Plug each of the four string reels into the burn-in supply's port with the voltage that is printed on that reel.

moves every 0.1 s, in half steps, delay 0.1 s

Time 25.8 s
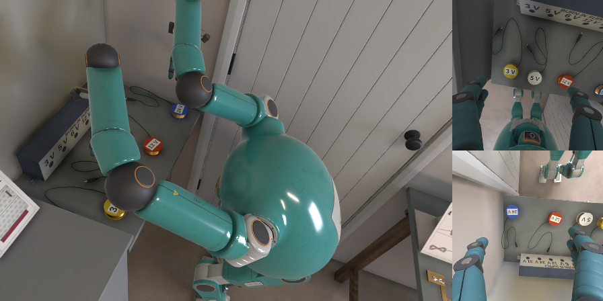C548 R497666485499600500488500401126t500425646i512574647m488574647e510636418 L458676406501600500513500599126t500575645i512426647m488426647e486634338

hold
B499500504
B496502514
B492503529
B488505542
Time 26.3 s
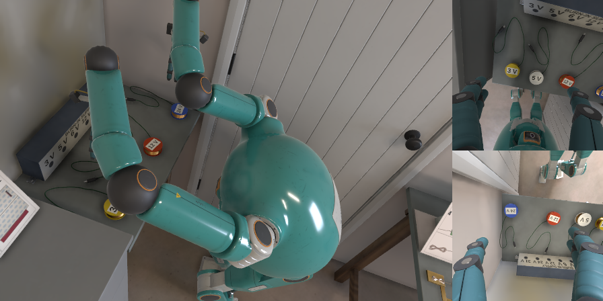C548 R494666481499600500492500400126t500425646i512574647m488574647e510636414 L459676400501600500509500600126t500575645i512426647m488426647e490634333

B485506554
B483507563
B481507569
B480507571
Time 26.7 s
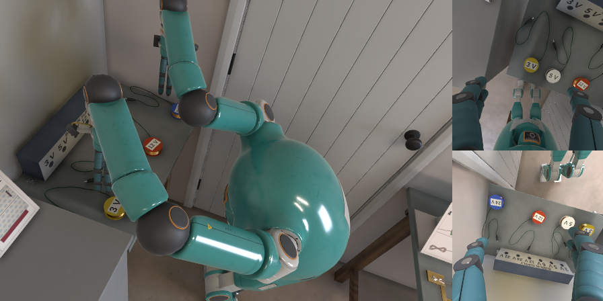C548 R487666459499600500511500401126t500425646i512574647m488574647e515636396 L468676373501600500490500599126t500575645i512426647m488426647e510634313

B480507572
B481507569
B483506564
B485506555
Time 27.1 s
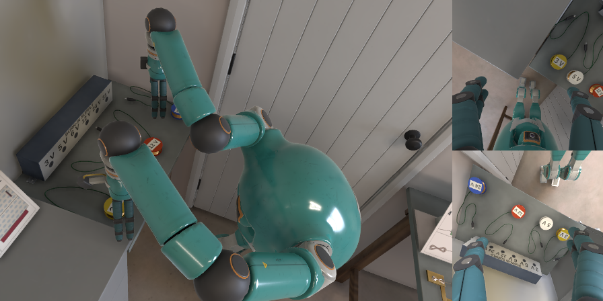C548 R484666433499600500532501405126t500425646i512574647m488574647e524636378 L483676345501600501469500595126t500575645i512426647m488426647e537634296

B488505544
B492503531
B495502518
hold
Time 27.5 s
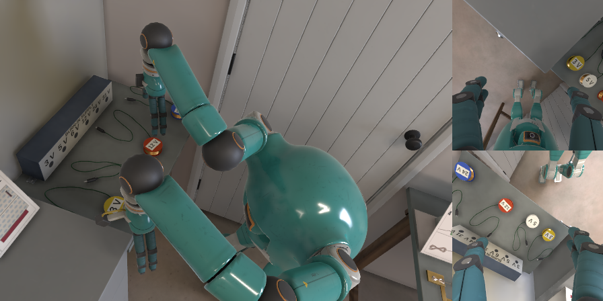C548 R484666421499600500541501409126t500425646i512574647m488574647e530636370 L492676333501600501460500592126t500575645i512426647m488426647e551634289

hold
hold
hold
hold
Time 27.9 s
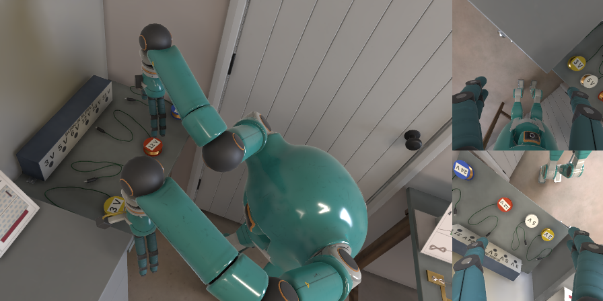C548 R484666421499600500541500409126t500425646i512574647m488574647e530636370 L492676333501600500460500592126t500575645i512426647m488426647e551634290

hold
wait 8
R490514497t500503500i500497500m500497500
R479532494500498500500t500512500i500489500m500489500
R465548489i500488500m500488500
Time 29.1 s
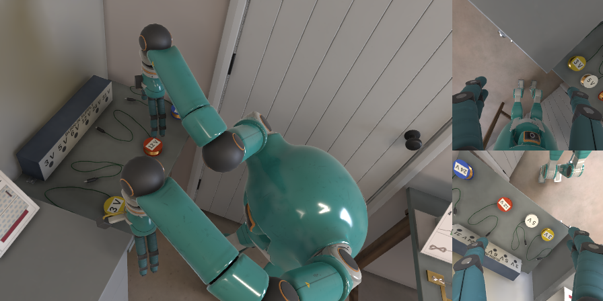C548 R483668421499600500541500409126t500427646i512572647m488572647e529638369 L492676333501600500460500592126t500575645i512426647m488426647e551634290

R457558488500498500500t500510499i500489499m500489499
R453566488500496500500t500507499i500490499m500490499
R452568485500496500500t500506500i500489500m500489500e476534495
R452568485500496500500t500506500i500488500m500488500e477532497
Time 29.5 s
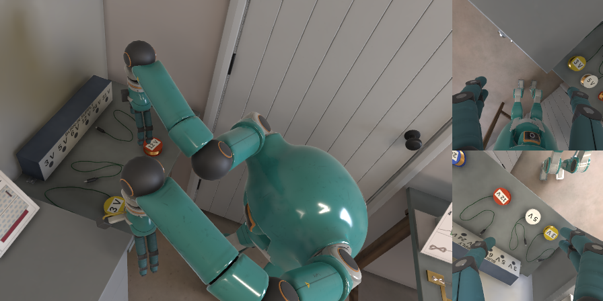C548 R473681418500600500544500410100t500440645i512557646m488557646e523646368 L492676333501600500460500592126t500575645i512426647m488426647e551634290

R452568485t500506500i500487499m500487499
R451568487500496500500t500507500i500488495m500488495
R451570487t500508500i500488489m500488489
R453570486499496502500t500509500i500487485m500487485
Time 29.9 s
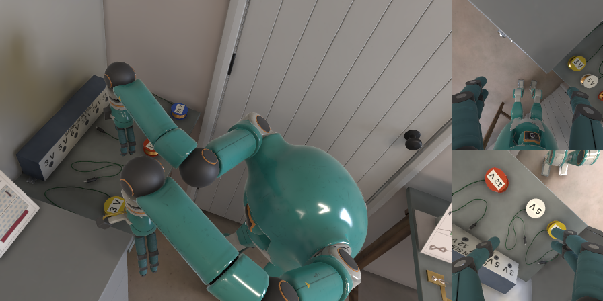C548 R462696415500600500546500411078t500447646i512542644m488542644e517655368 L492676333501600500460500592126t500575645i512426647m488426647e551634290

R453570486499496502500t500509497i500489489m500489489
R455570487t500509493i500490494m500490494
R457570488500496500500t500509489i500490498m500490498e476532508
R459568489t500513486
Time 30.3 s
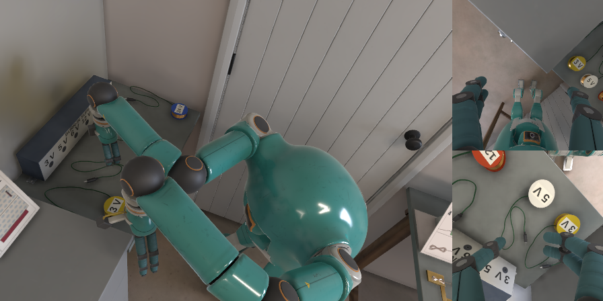C548 R451714411501600500549500413049t500460640i512527631m488527631e511663369 L492676333501600500460500592126t500575645i512426647m488426647e551634290

R462564490t500511490
R470556492t500509495i500495500m500495500
R477544493t500506499
R485532495t500505500
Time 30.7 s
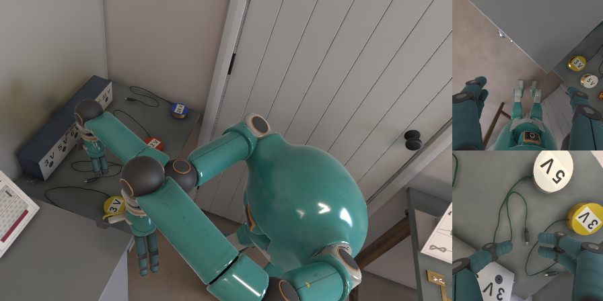C548 R444725409501600500549500413032t500471630i512521631m488521631e507670371 L492676333501600500460500592126t500575645i512426647m488426647e551634290

R490522497t500508500
R494512499t500504499i500499499m500499499
R497508501t500506497i500496498m500496498
Rt500500499i500499500m500499500
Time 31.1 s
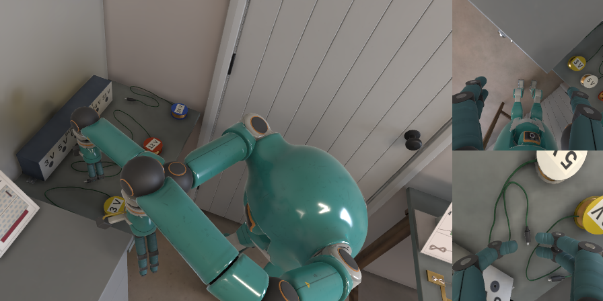C548 R442729409500600500549500413023t500479629i512518630m488518630e506672371 L492676333501600500460500592126t500575645i512426647m488426647e551634290

Rt500503499i500497499m500497499
Rt500501502i500502501m500502501
Rt500501501
R499504497t500502501i500500501m500500501
R499524497500498500500t500501500i500498500m500498500
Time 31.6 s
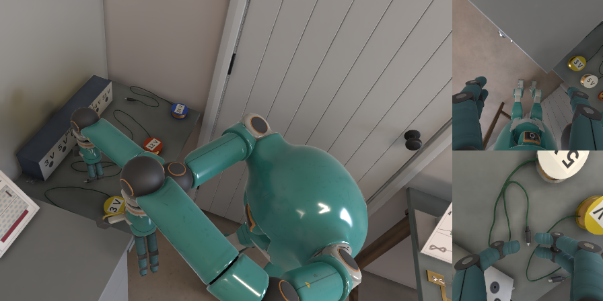C548 R442730409500600500549500413020t500481629i512518630m488518630e506672371 L492676333501600500460500592126t500575645i512426647m488426647e551634290

R500546500500496500500i500499500m500499500
R502552501t500503499i500498499m500498499
R500546500t500501500i500500501m500500501
R500532500i500500501m500500501
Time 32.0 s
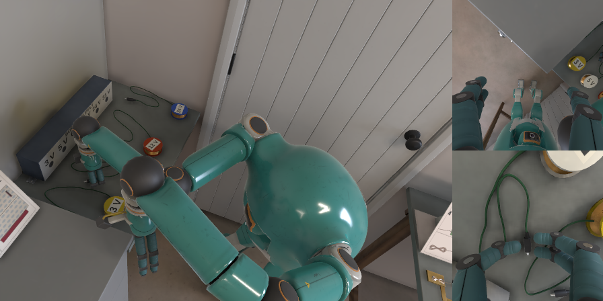C548 R442740408500600500551500414016t500483629i512516630m488516630e506678371 L492676333501600500460500592126t500575645i512426647m488426647e551634290

R500520500i500500501m500500501
R500508500
Ri500500499m500500499
R500502500t500504500i500495499m500495499
Rt500505500
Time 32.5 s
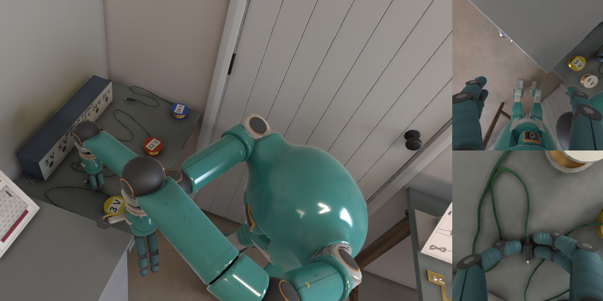C548 R442742408500600500551500414016t500483629i512516631m488516631e506679371 L492676333501600500460500592126t500575645i512426647m488426647e551634290

Ri500495500m500495500
Rt500504500i500495500m500495500
Rt500498500i500495500m500501500
Rt500501499i500499499m500498499
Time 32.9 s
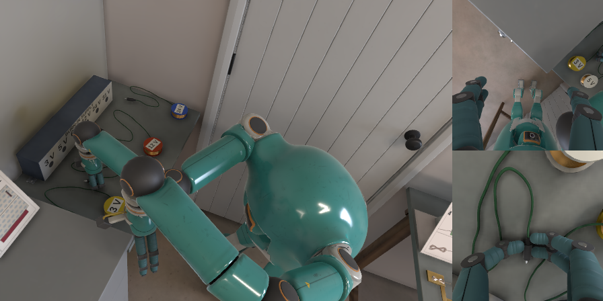C548 R442742408500600500551500414008t500486630i512510631m488512631e506679371 L492676333501600500460500592126t500575645i512426647m488426647e551634290

Rt500507495i500495496m500494496
Rt500513491i500492494m500489494
R500498500t500514491i500490494m500489494
R500492500i500489494m500488494
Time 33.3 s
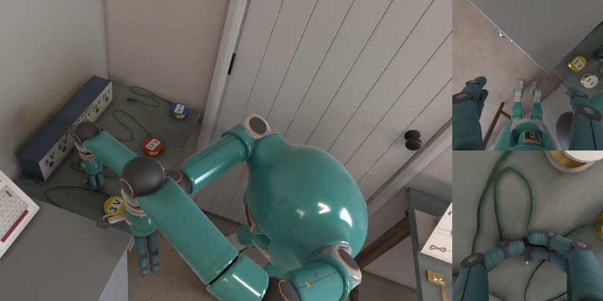C548 R442743408500600500551500414005t500489627i512510629m488511630e506679371 L492676333501600500460500592126t500575645i512426647m488426647e551634290

R500482500
R500474500
R500470500t500513493
R500474500e499480502
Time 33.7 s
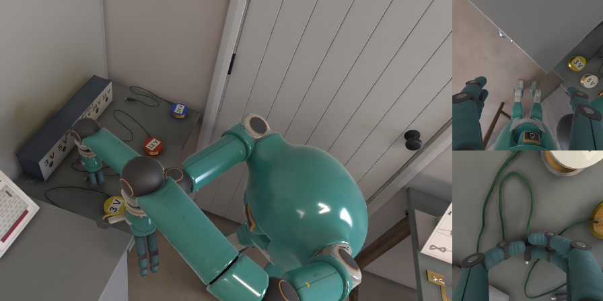C548 R442738408500600500551500414004t500489628i512509629m488511630e506677371 L492676333501600500460500592126t500575645i512426647m488426647e551634290

R500484500
R500492500
hold
hold
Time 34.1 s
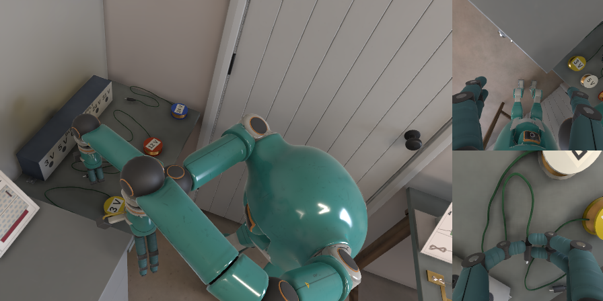C548 R442735408500600500551500414004t500489628i512509629m488511630e506675371 L492676333501600500460500592126t500575645i512426647m488426647e551634290

R500500500
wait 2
R493500510500508500500
R487498518500516500500
R482498527500526500500
R479498530500532500500
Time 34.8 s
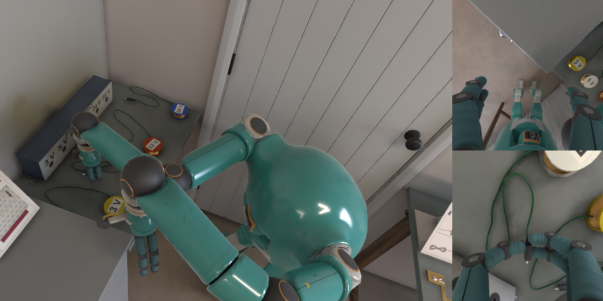C548 R440735411500600500543500410004t500489628i512509629m488511630e503675374 L492676333501600500460500592126t500575645i512426647m488426647e551634290

R477496533499534502500
R474496534499536502500
R474498534500536500500
R475498532500536500500
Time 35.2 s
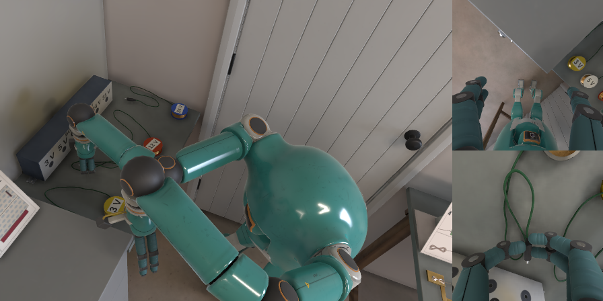C548 R435734418500600499518499402004t500489628i512509629m488511630e497675380 L492676333501600500460500592126t500575645i512426647m488426647e551634290

R472498529502534501500
R471498523502532501500
R471500517500528500500
R476500513499522502500
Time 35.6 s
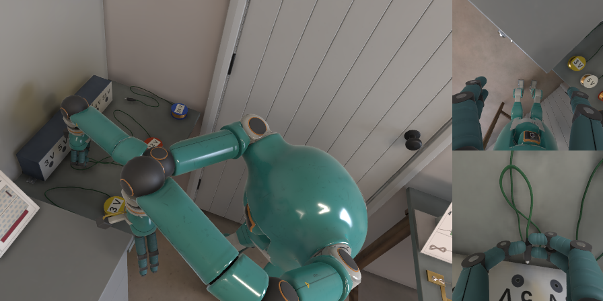C548 R429734424500600500493500400004t500489628i512509629m488511630e492676387 L492676333501600500460500592126t500575645i512426647m488426647e551634290

R480500508499516502500
R481500506500510500500
R487500505
R492500503
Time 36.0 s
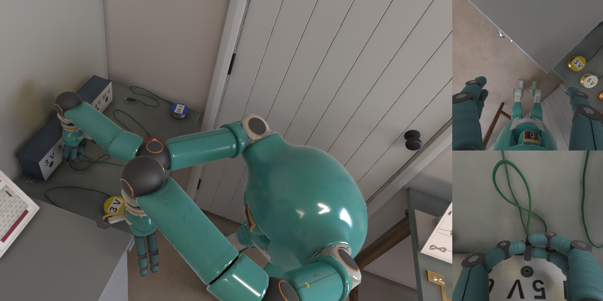C548 R424734426500600500482500402004t500489628i512509629m488511630e490676391 L492676333501600500460500592126t500575645i512426647m488426647e551634290

hold
R498500499
hold
hold
hold
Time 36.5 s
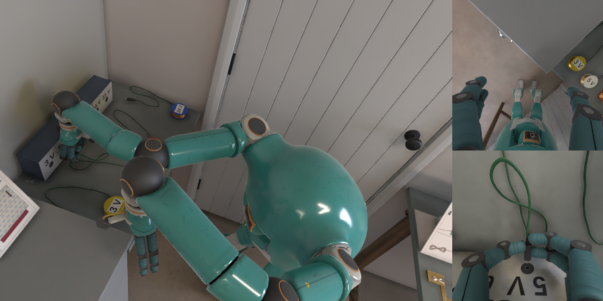C548 R424734426500600500482500402004t500489628i512509629m488511630e489676391 L492676333501600500460500592126t500575645i512426647m488426647e551634290

R496500500
R491500500
R489502504
R489500504
R490500502
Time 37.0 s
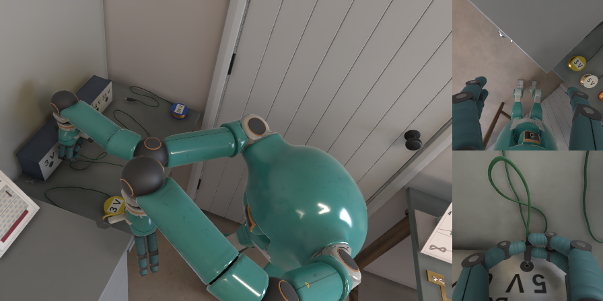C548 R422734426500600500482500402004t500489628i512509629m488511630e488677394 L492676333501600500460500592126t500575645i512426647m488426647e551634290

R490500502
R489500504
R489500504
R487500505
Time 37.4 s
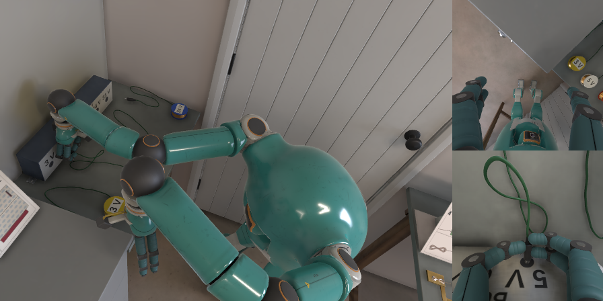C548 R420734427500600500482500402004t500489628i512509629m488511630e487677396 L492676333501600500460500592126t500575645i512426647m488426647e551634290

R485500504
R484502505
R484502505
hold
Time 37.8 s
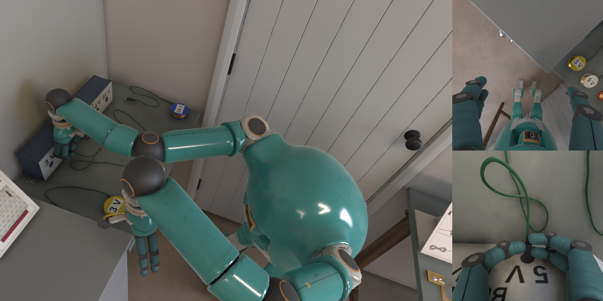C548 R418734427500600500482500402004t500489628i512509629m488511630e486677398 L493676333501600500460500592126t500575645i512426647m488426647e551634290

hold
hold
R493500501
R497500501
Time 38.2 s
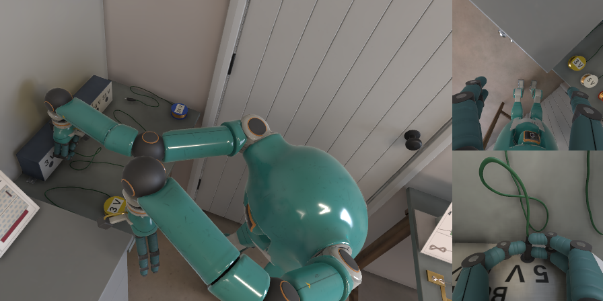C548 R418734427500600500482500402004t500489628i512509629m488511630e486677397 L493676333501600500460500592126t500575645i512426647m488426647e551634290

R500502500
R503500499
hold
hold
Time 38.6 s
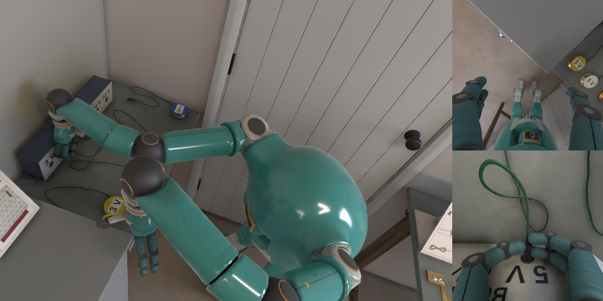C548 R419734427500600500482500402004t500489628i512509629m488511630e486677396 L492676333501600500460500592126t500575645i512426647m488426647e551634290

hold
R503502499
hold
hold
R503500499
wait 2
R500500500
hold
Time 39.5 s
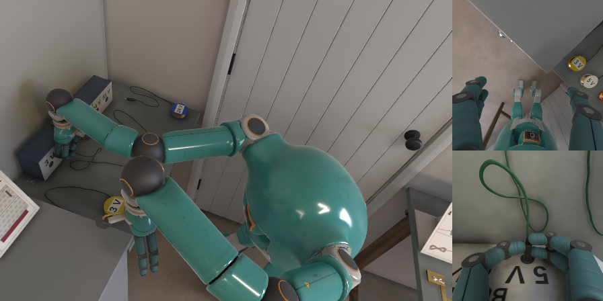C548 R419734427500600500482500402004t500489628i512509629m488511630e486677397 L492676333501600500460500592126t500575645i512426647m488426647e551634290

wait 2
Rt500512492
Rt500505496i500496497m500494496
Rt500496500i500505500m500503499
Rt500491502i500509501m500507500
Rt500491502i500510501m500508500
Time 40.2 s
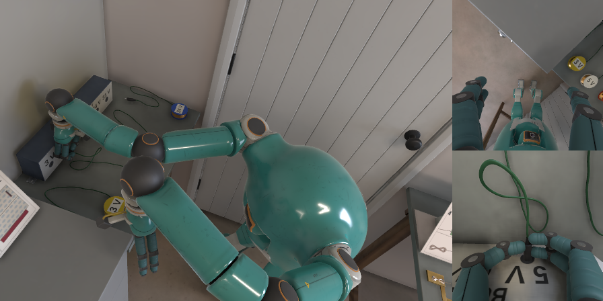C548 R419734427500600500482500402008t500487628i512511629m488512630e486677397 L492676333501600500460500592126t500575645i512426647m488426647e551634290

Ri500507501
Rt500498500i500503500m500503500
hold
R503492499i500499500
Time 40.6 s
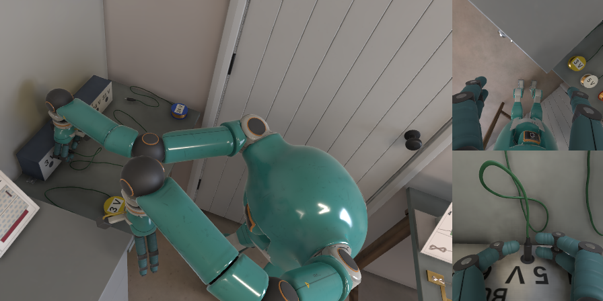C548 R419734427500600500482500402023t500480630i512519630m488519630e486677397 L492676333501600500460500592126t500575645i512426647m488426647e551634290

R508472497
R513452491500504500500t500494500i500506500m500506500
R515442474501510498500t500486501i500515502m500515502
R515446456503518499500t500484507i500523513m500522513
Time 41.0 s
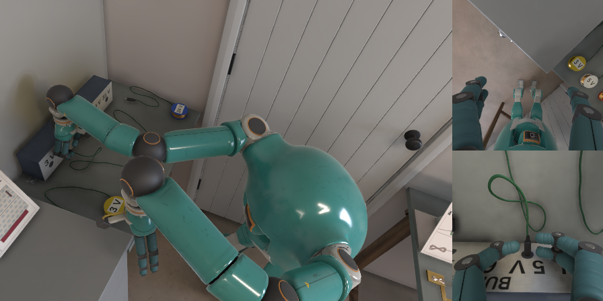C548 R421727426500600500480500402027t500478629i512521630m488521630e488672394 L492676333501600500460500592126t500575645i512426647m488426647e551634290

R513468442504528497500t500475516i500527516m500527516
R510488434504534497500t500477514i500521512m500521512
R509500431504534497500t500481508
R509502431504534497500t500490502i500508501m500508501
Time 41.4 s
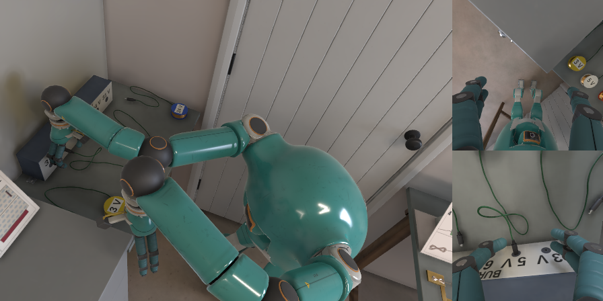C548 R424721413501600502459503409082t500451644i512550646m488550646e493671386 L492676333501600500460500592126t500575645i512426647m488426647e551634290

R509504431504534497500t500496500
R509506431504534497500t500498500
R510510434504534497500
R509510437504534497500
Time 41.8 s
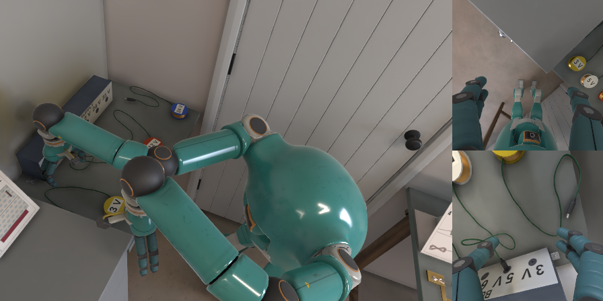C548 R426722398504600505438506422095t500444645i512555646m488555646e496673381 L492676333501600500460500592126t500575645i512426647m488426647e551634290

R508508444503530499500
R507508454501522498500
R506506465501516498500
R503504475500510500500
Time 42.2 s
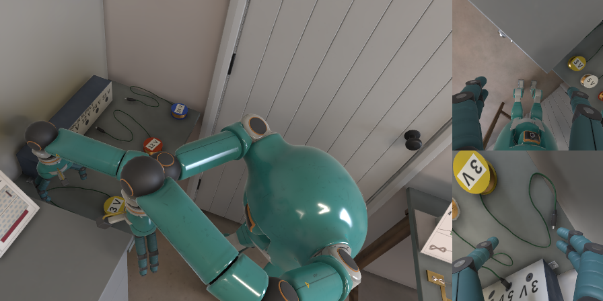C548 R428724386507600505424509436096t500443646i512555646m488556646e498674379 L492676333501600500460500592126t500575645i512426647m488426647e551634290

R502502483500504500500
R502502492
R501502498
hold
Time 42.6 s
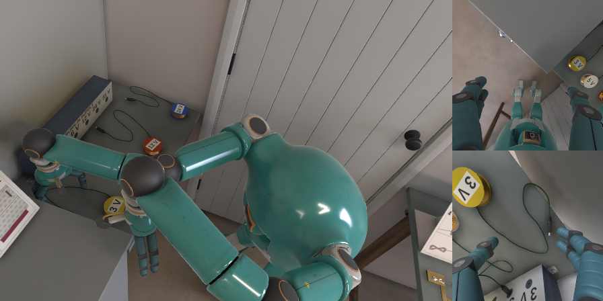C548 R429724383507600506421509439096t500443646i512555646m488556646e498675379 L492676333501600500460500592126t500575645i512426647m488426647e551634290

hold
R496520496
R494540490
R495550491
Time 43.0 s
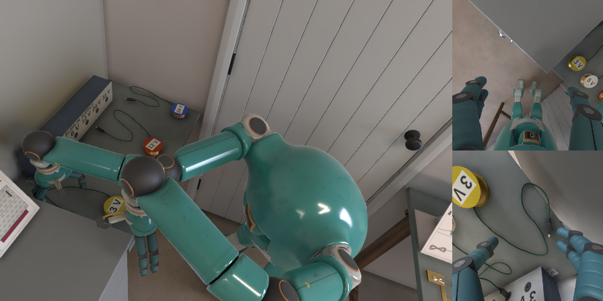C548 R428729382507600505421509439096t500443646i512555646m488556646e498677379 L492676333501600500460500592126t500575645i512426647m488426647e551634290

R498546495
R499534497
R502522501
R505510507
